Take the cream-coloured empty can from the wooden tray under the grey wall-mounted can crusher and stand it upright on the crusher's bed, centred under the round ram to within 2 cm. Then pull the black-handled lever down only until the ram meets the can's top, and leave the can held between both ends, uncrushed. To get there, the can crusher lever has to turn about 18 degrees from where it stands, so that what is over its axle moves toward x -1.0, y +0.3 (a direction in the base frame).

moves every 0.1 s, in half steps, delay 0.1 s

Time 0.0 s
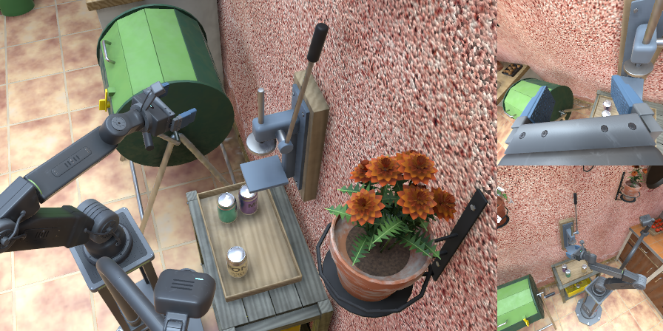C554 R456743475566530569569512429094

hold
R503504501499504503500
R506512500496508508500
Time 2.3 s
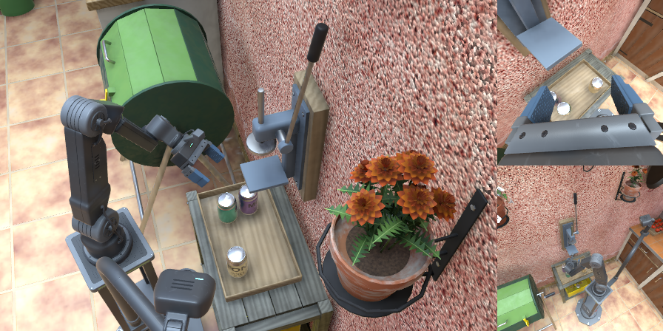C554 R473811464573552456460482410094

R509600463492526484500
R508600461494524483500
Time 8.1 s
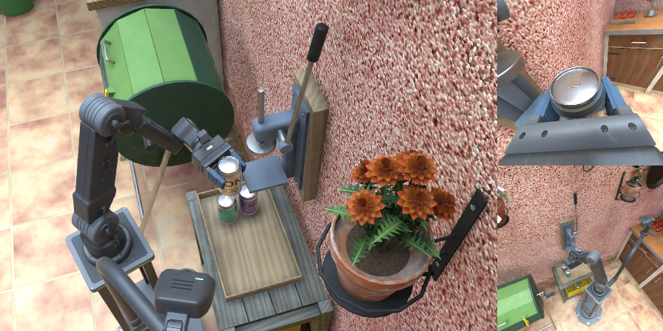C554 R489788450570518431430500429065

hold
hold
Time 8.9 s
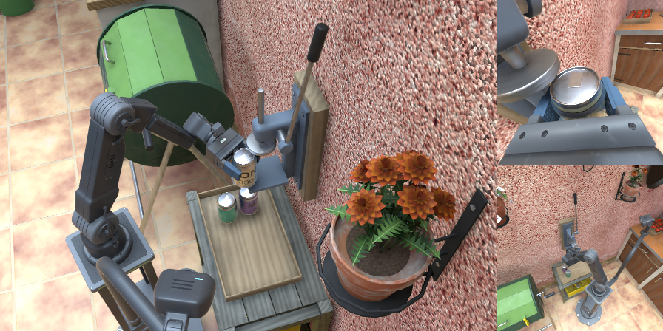C554 R501788458576517438437500423065

R549502532500488500500
R539504527500488500500
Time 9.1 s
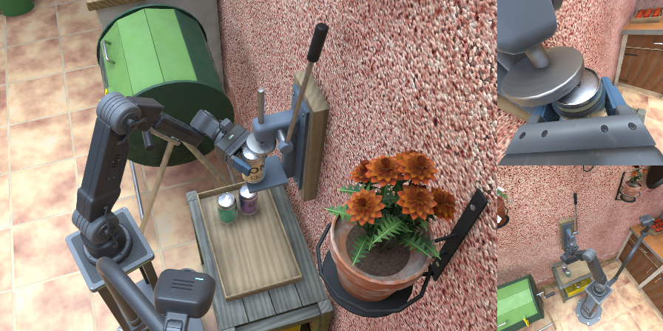C554 R508788462579517442441500419065

R525506517
R511508507
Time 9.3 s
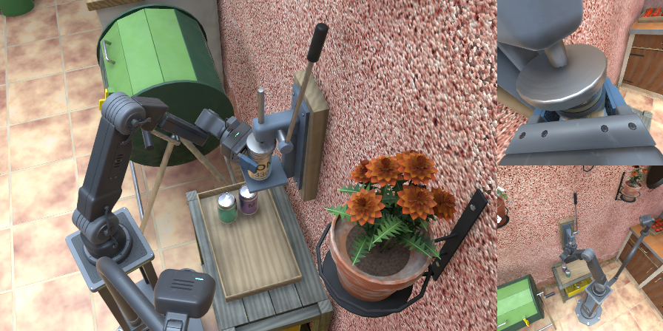C554 R510789464580517443442500418065

R503512501
R500512500
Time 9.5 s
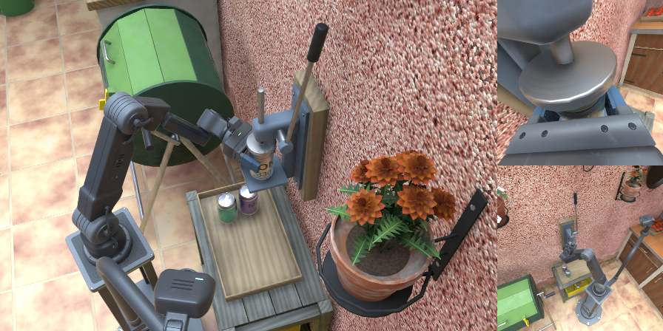C554 R510790464580517443442500418065

R500508500
hold
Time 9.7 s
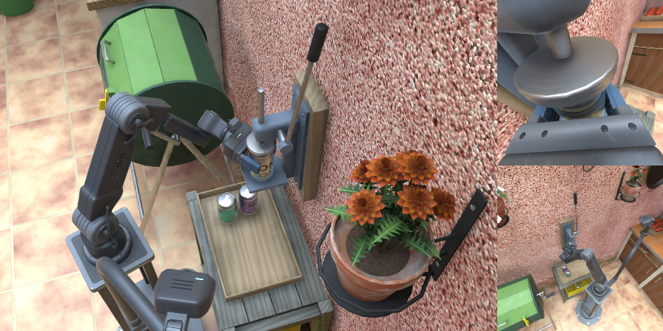C554 R510791464580517443442500418065

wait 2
R500502500500500500529
hold
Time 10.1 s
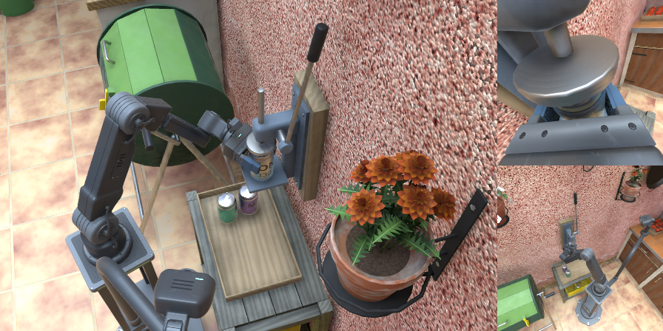C554 R510791464581517443442500418065

hold
hold
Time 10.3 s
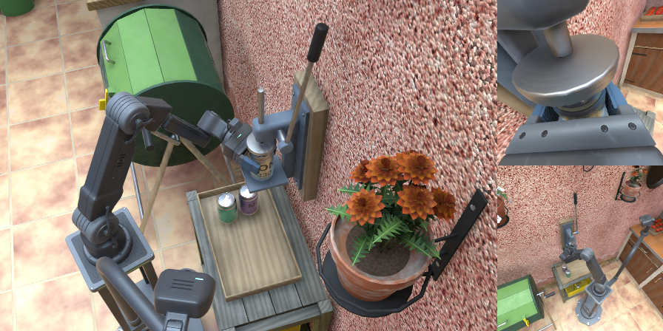C554 R510791464580517443442500418077

hold
hold
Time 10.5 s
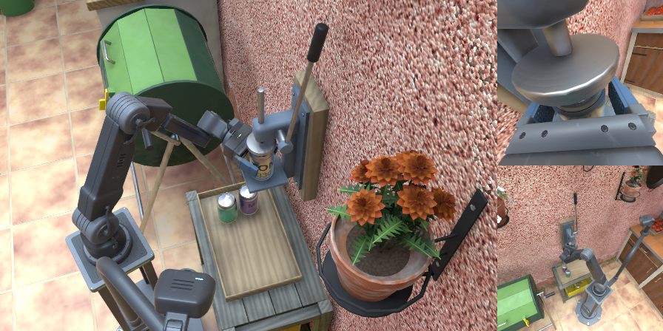C554 R510791464580517443442500418094

hold
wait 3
R483496512500498500500
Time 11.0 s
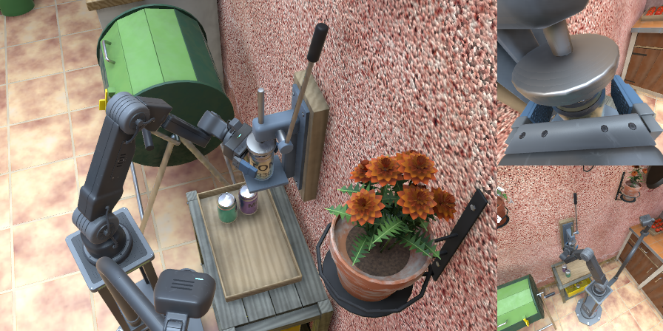C554 R510791464580517443442500418094

R466492524501498502500
R451482531501496504500
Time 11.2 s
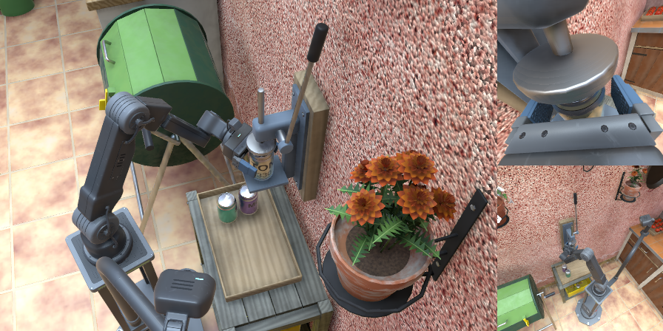C554 R508791466581517444443500418094

R446470535502494506500
R448446533503494508500
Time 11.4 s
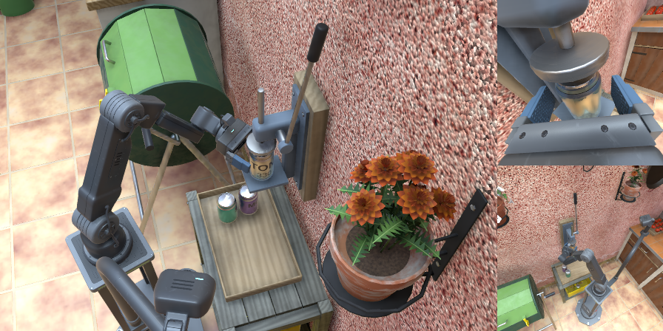C554 R502788469582519445444499417094

R454424526503492509500
R474406515504492511500
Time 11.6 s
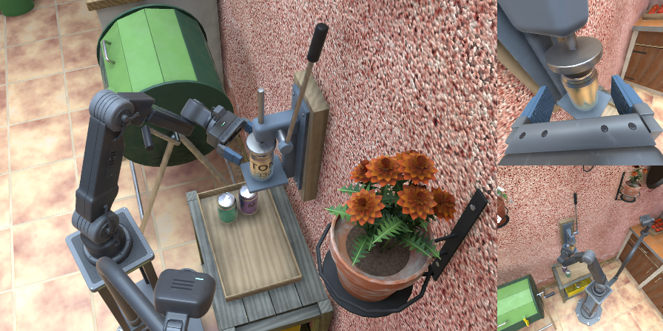C554 R497782473582522448446499416094

R495398504503492514462
R511396494502490512500
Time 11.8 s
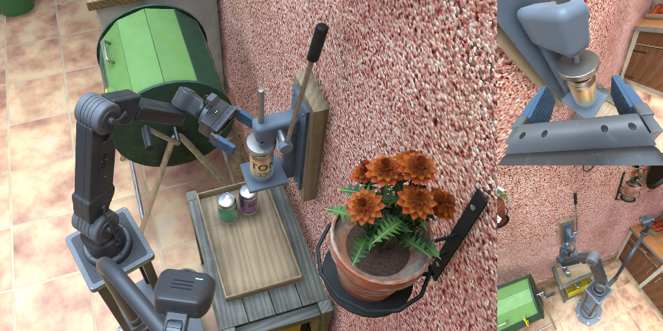C554 R495772474583526450449497414094

R519396487501488510500
R525396485501488510500
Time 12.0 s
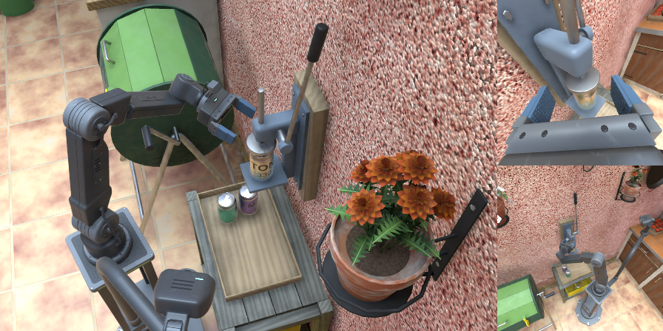C554 R497758473584531455454496411080

R528398484501490510500
R530400482501488508500
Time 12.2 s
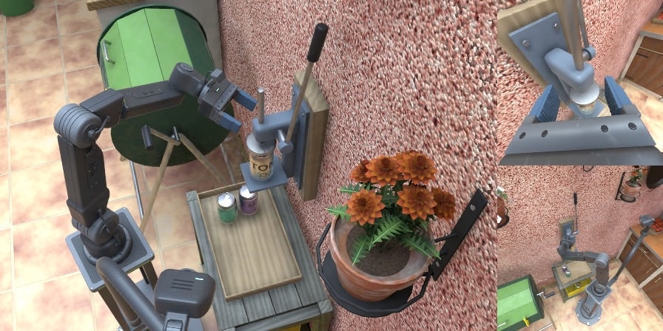C554 R499749471584534458457495410066

R532400481500486506500
R532400481500486506500
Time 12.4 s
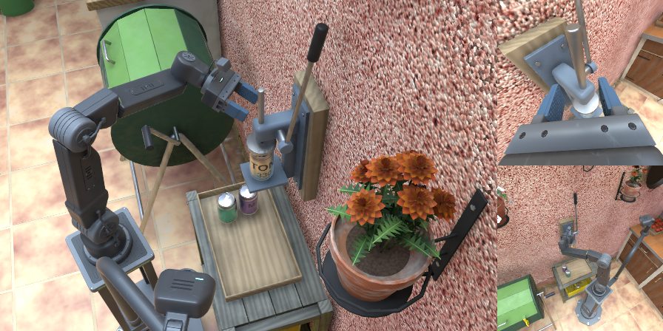C554 R502739469585537462461494408056

R533400480499486504500
R535400480499486504500
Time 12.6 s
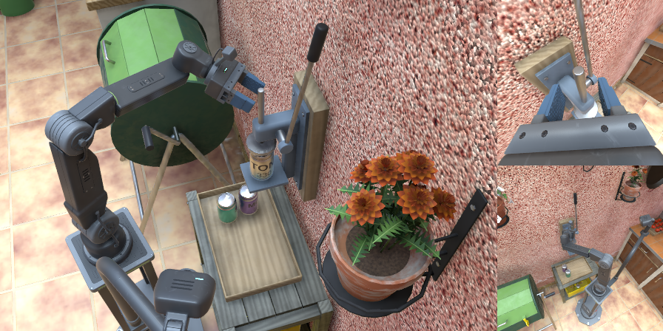C554 R506728467586539466466493406056

R537402479501486504500
R539404478501484502500
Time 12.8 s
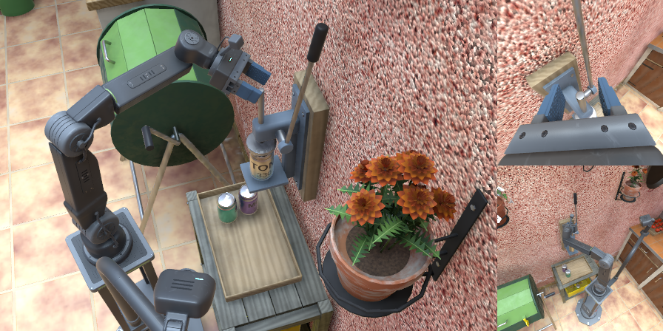C554 R509718465586541471471493405056

R544404479500482500500
R550406479499482498500
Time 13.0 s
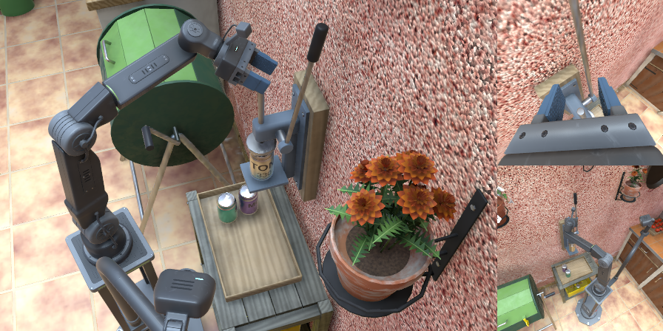C554 R514707463588542476477493403056

R554410479501482496500
R563420479499482492500
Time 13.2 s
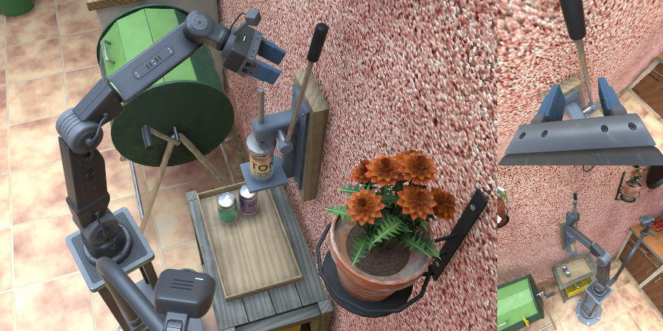C554 R519698461589541482483493402056

R572432482499482490500
R568454488501486489500
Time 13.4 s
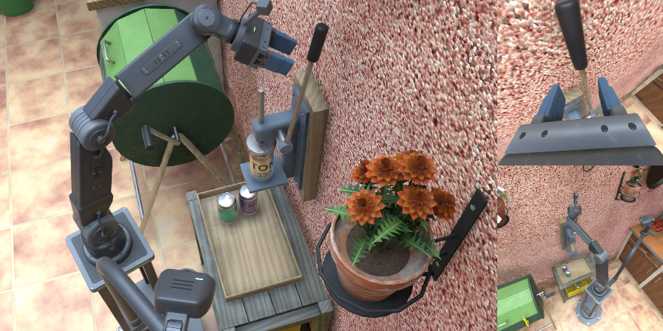C554 R526690458591539488490494401056

R559472493501490491483
R547484495501492491500
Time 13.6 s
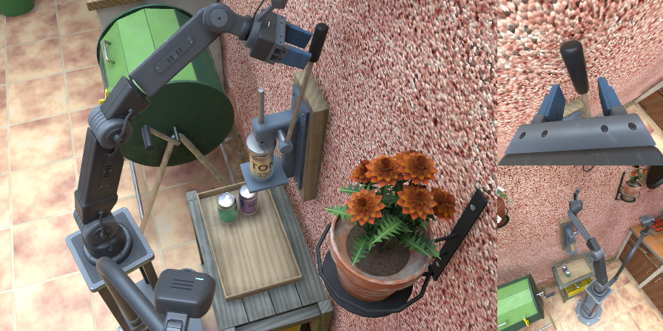C554 R533686457593536493494494400056

R537492498500494494500
R518496498
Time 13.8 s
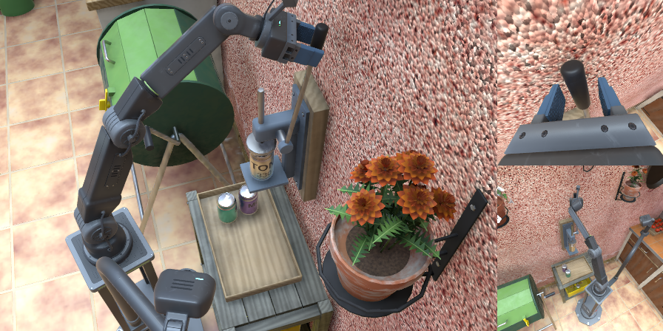C554 R538684457594533495497495400056

R506500500499498498500
hold
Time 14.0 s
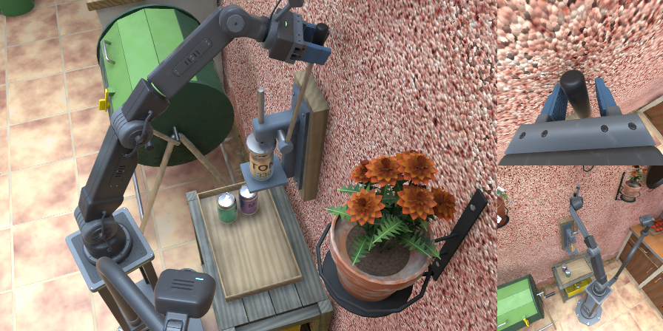C554 R539684457594533496498495400040

R500500500500500500475
hold
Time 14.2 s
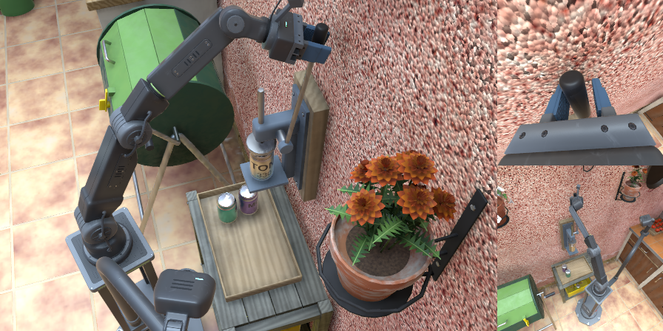C554 R539684457595532497498495400035

hold
hold
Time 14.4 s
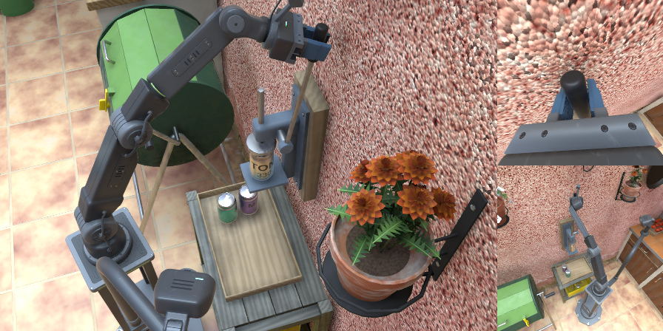C554 R539684457595532497498495400025

hold
hold
R482496491502502493500
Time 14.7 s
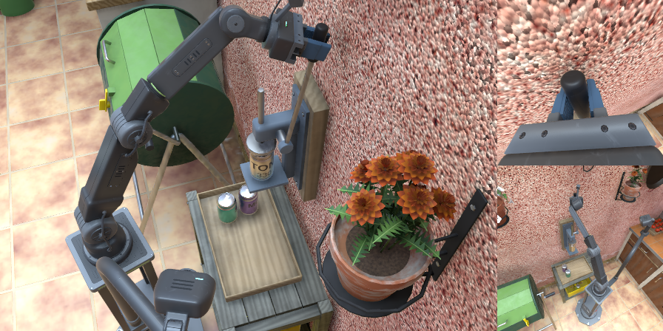C554 R539684457595532497498495400025

R461490486506502485500
R445490481506502479500
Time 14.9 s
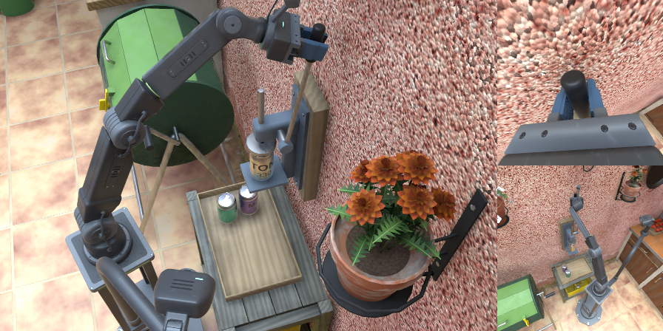C554 R534683455597526497498497400025

R440490478507502478500
R438494479507500477500
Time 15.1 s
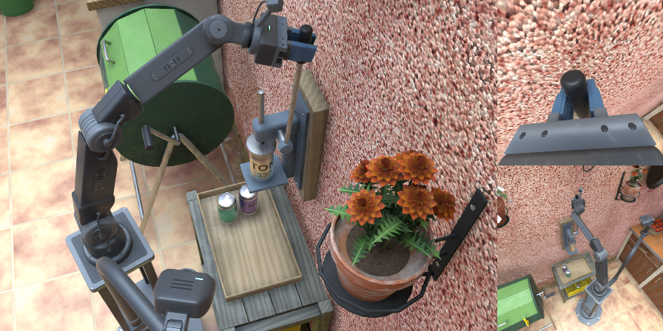C554 R529682454598519497498499400025

R438496479507500478500
R445500481506500481500
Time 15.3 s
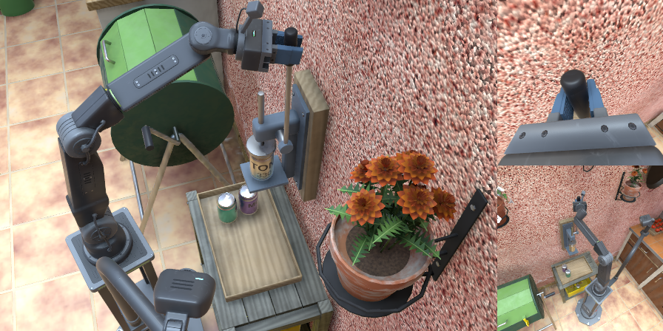C554 R523682452599511497497502400025

R454500484506500485500
R469502489503500490500
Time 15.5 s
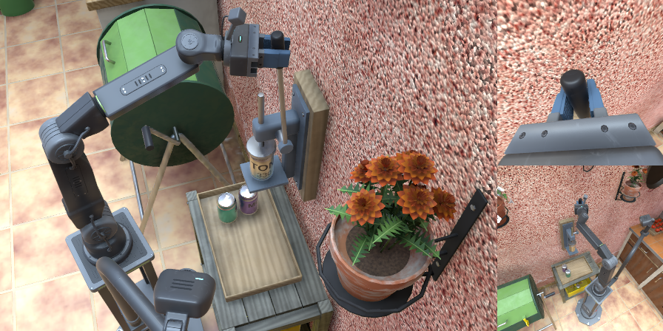C554 R518682450600505498497504400025

R480502492
R487502494501500497500
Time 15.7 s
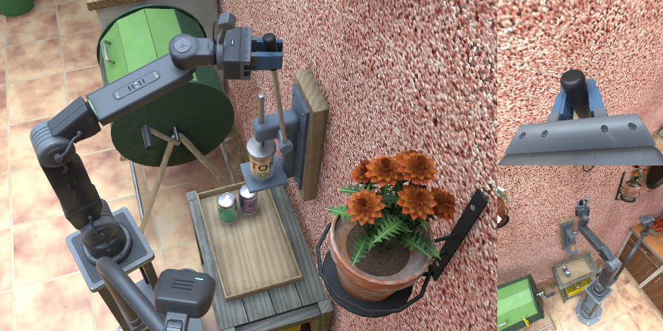C554 R516682450600502498498505400025

R490502495
R494502496500500500500
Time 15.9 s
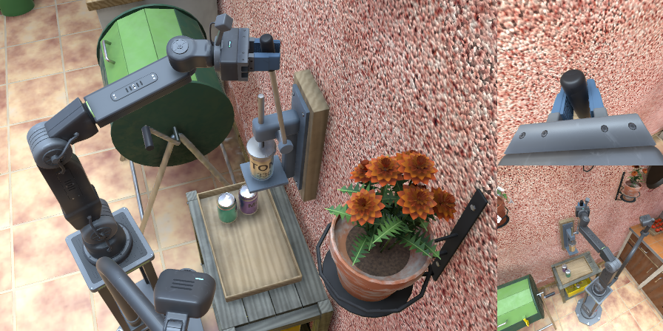C554 R515682450600501498498505400025

hold
hold
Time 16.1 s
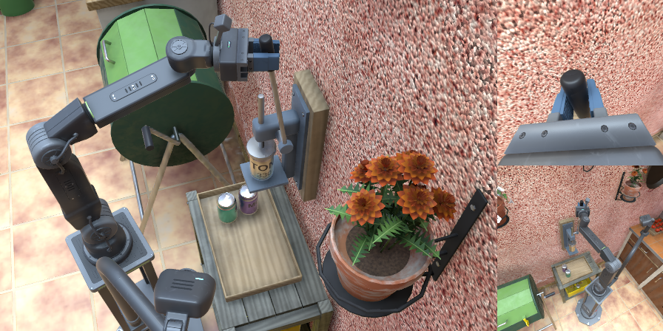C554 R515682450600501498498505400025

R500500500500500500500
hold
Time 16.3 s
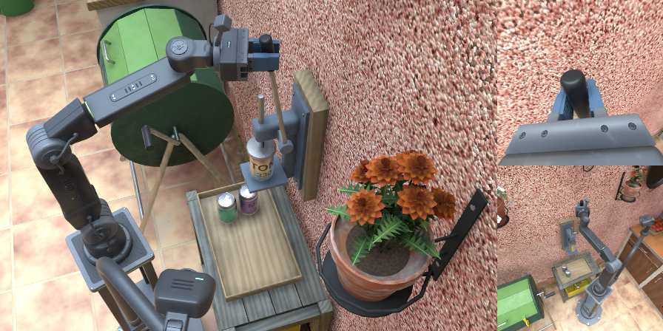C554 R515682450600501498498505400025

hold
hold
R500500500500500500500
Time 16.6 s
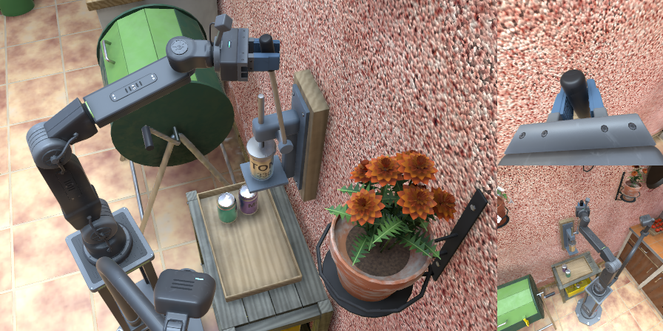C554 R515682450600501498498505400025

hold
hold
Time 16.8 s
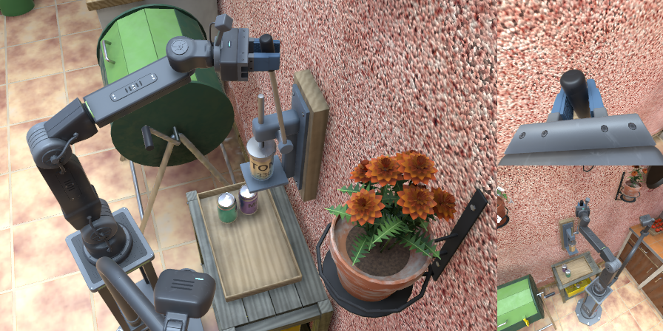C554 R515682450600502499499505400025

hold
R500500500500502500517
hold
